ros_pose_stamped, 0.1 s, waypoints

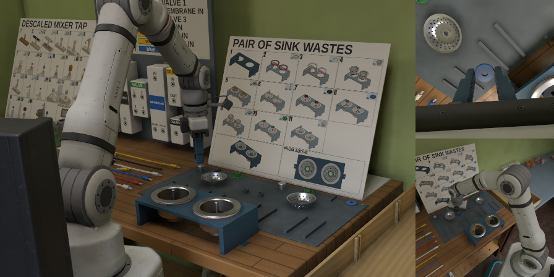R 578 -75 115, 1 0 -100, -90 -43 -1, 29. Camera -828 -525 618, 92 27 -29, 27 -96 -5
pose: {position: {x: 0.5784, y: -0.0749, z: 0.1152}, orientation: {x: -0.845, y: 0.535, z: -0.006, w: 0.003}}
gripper: {position: 0.0289}

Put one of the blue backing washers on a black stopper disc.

pose: {position: {x: 0.5286, y: -0.0730, z: 0.1151}, orientation: {x: -0.897, y: 0.442, z: -0.002, w: 0.001}}
gripper: {position: 0.0234}
